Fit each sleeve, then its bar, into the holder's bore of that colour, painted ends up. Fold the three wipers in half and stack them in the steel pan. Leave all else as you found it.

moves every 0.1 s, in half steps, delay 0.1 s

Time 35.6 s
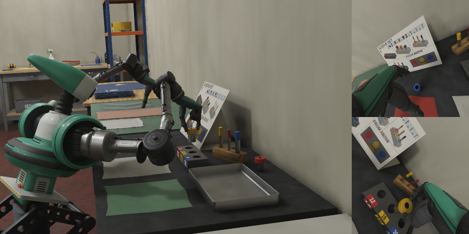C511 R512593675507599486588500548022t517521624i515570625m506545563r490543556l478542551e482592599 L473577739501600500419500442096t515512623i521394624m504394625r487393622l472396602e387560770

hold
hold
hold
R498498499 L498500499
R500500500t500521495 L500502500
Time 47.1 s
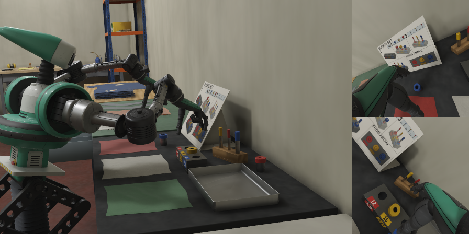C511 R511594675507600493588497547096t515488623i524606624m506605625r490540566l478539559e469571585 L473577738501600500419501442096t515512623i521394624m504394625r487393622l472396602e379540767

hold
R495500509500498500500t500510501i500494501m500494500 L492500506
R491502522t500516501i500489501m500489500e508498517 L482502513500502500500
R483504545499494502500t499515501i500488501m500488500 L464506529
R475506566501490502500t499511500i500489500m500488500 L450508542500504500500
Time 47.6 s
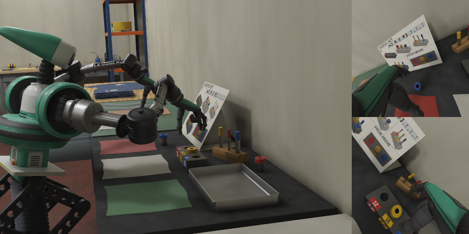C511 R510595677507600493588497548081t516500624i523596626m506597625r490540566l478539559e469571587 L471578740501600500418501443096t515512623i521394624m504394625r487393622l472396602e377541769

R465510586501488502500i500491500m500490500 L436512554500504500500
R461510597501486502500t500507500i500499500m500498500 L426514562500506500500e414516539
R460510601501486502500t500501500i500500499m500499500 L421514564499506502500e406518535
R460512601503486503500t500502500i500499500m500498500 L418514566499506502500e400518529
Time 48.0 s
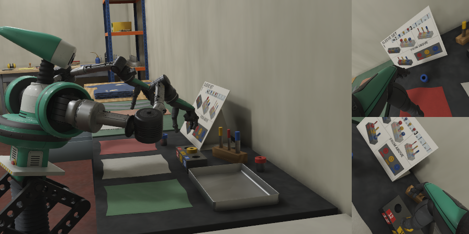C511 R503597698505600494582499557063t515510624i524589626m506588625r490540566l478539559e475574604 L455581753501600500416501446096t515512623i521394624m504394625r487393622l472396602e358545778

R460510601504486501500t501508500i500495500m500494500r500500498l500501499e509506584 L421512564499506502500
R461512599504486501500t501500500i500499500m501500500r501500500l501500500e504506580 L421514562499506502500
R461510599503486503500t500496500i500499500m501500500r500500501e499504583 L429510556500506500500
R461512599503486503500m500501500r500500501e494506584 L440512547
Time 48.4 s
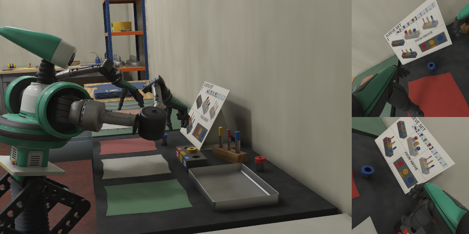C511 R496599715504600496577499564058t516513625i523586625m506585625r490540565l479539559e476575617 L441583764501600500414501449096t515512623i521394624m504394625r487393622l472396602e343548781

R460512601503486503500e490504585 L459508534499502502500
R460512601504486501500t500499500e486502583 L475504522499502502500
R461512599503486503500e480500582 L489502509
R461510597503486503500e476498581 L495500503
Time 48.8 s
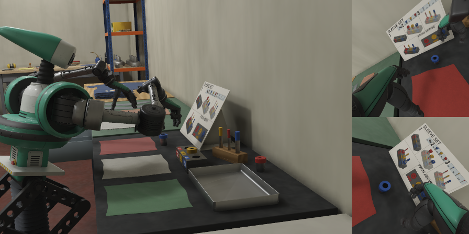C511 R487602736502600498570500571062t515508625i523585625m506586625r490540566l479539559e474576634 L434585770500600500413500451096t515512623i521394624m504394625r487393622l472396602e331551781

R465508590504486501500e472496573
R469510576502488501500e473498563
R480504555502492501500e479496544
R486504533502496501500
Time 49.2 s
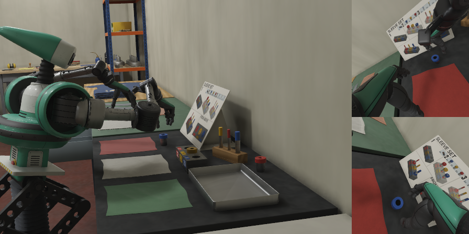C511 R480604753500600499563501577062t515508625i523585625m506586625r490540566l479539559e469575650 L433585771500600500413500451096t515512623i521394624m504394625r487393622l472396602e331551781

R496500515
hold
hold
hold
R500508500
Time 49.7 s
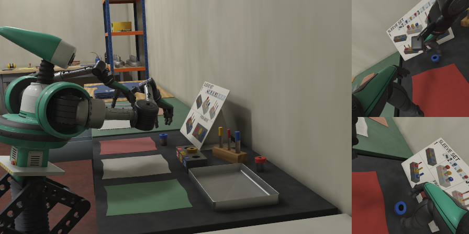C511 R479604757500600500563500578062t515508625i523585625m506586625r490540566l479539559e467575654 L433585770500600500413500451096t515512623i521394624m504394625r487393622l472396602e331551781

R501516502t500503500i500497500m500497500
R501530502t500505500i500498500
R501540504t500502500m500498500
R501544502t500505500i500497500m500497500
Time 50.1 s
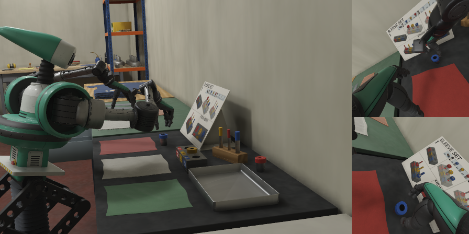C511 R480607757500600500563500578058t515511625i523583625m506584625r490540566l479539559e466576654 L433585771500600500413500451096t515512623i521394624m504394625r487393622l472396602e331551781

R502538501t500499500i500499500m500499500
R500530500
R500524500m500501500
hold
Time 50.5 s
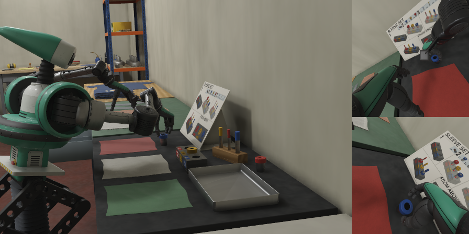C511 R480615757500600500563500578055t515512625i523582625m506582625r490540566l479539559e466580653 L433585771500600500413500451096t515512623i521394624m504394625r487393622l472396602e331551781

hold
hold
Rt500503500i500497500m500497500
Rt500505500i500495500m500495500
Ri500495500m500495500
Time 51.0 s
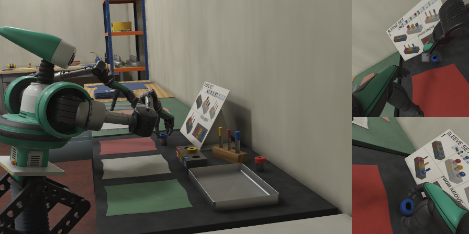C511 R480617758500600500563500578054t515512625i523581625m506581625r490540566l479539559e465581653 L433585771500600500413500451096t515512623i521394624m504394625r487393622l472396602e331551781

Rt500504500i500495500m500495500
Rt500504500i500495500m500495500
Rt500504500i500495500m500495500
Rt500504500i500495500m500495500
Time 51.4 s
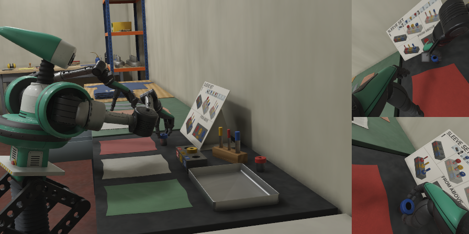C511 R480617758500600500563500578042t515517625i523574625m506574625r490540566l479539559e465581653 L433585771500600500413500451096t515512623i521394624m504394625r487393622l472396602e331551781

Rt500505500i500495500m500495500
Rt500505500i500500499m500499500
R499500498t500511498i500495499m500495498r500500499
Rt502522494i499489497m500489496r500500497l500500498
Rt503530490i498483496m500484494
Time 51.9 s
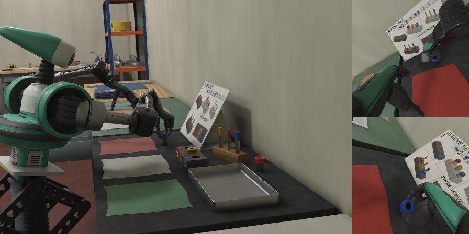C511 R480617757500600500563500578036t515521625i524572625m506572626r490540566l479539559e466581653 L433585771500600500413500451096t515512623i521394624m504394625r487393622l472396602e331551781

R500500500r500500497l501500497
Rt502530490i498482496m500483494r500500497
R500498500r500500497l501501497
R500488500r500500497
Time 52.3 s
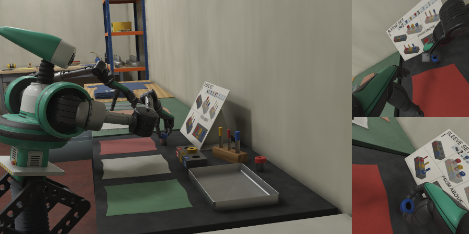C511 R480617757500600500563500578033t515522624i524570625m506571625r490540562l479539556e466581653 L433585770500600500413500451096t515512623i521394624m504394625r487393622l472396602e331551781

R501474498
R502458492500502500500t504531490i497484495m499484494r500501497l500500498
R505446483500504500500
R511436468500510500500e517472478
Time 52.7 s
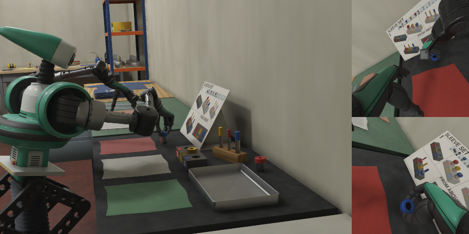C511 R480613757500600500563500578033t515522624i525570626m507570625r490540559l479540554e466580653 L434585771500600500413500451096t515512623i521394624m504394625r487393622l472396602e331551781

R516430453500516500500r499501498l500501499e522470469
R520420439500520500500e524470461
R523416430500520500500e525470457
R527418420500520500500r500501499l500501499
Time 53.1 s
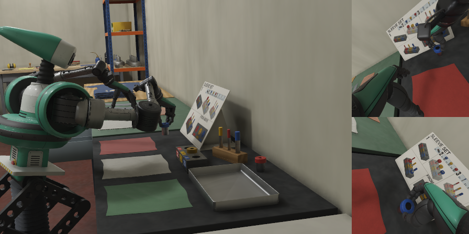C511 R483600748500600500570500571033t516522624i524570625m506570625r490542557l479540552e470574648 L433585771500600500413500451096t515512623i521394624m504394625r487393622l472396602e331551781

R530430411500522500500
R533446401498524501500
R535462396498526501500
R538478392498524499500
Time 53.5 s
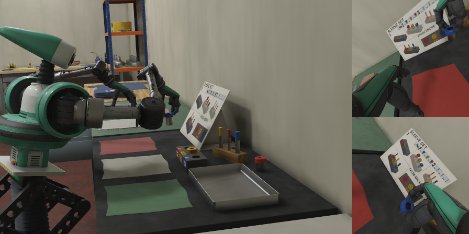C511 R489586731500600501580499560033t516522624i524570625m506570625r490542556l478541551e475570636 L433585771500600500413500451096t515512623i521394624m504394625r487393622l472396602e331551781

R538490390500524500500e509500411
R537496388499522502500e505500406
R537498386498522501500e498500406
R537504388498524501500e493502410
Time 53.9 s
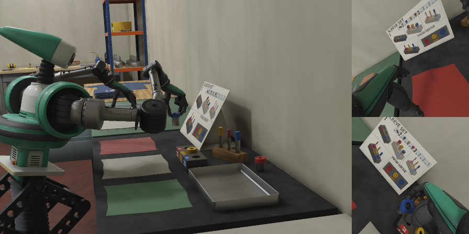C511 R497583709500600501589499545033t516522624i524570625m506570625r490542556l478541551e477570619 L434585771500600500413500451096t515512623i521394624m504394625r487393622l472396602e331551781

R538508390498526499500e488500411
R536518392498526499500e483502410
R536524392500524500500e474500409
R535530396500522500500e467498407
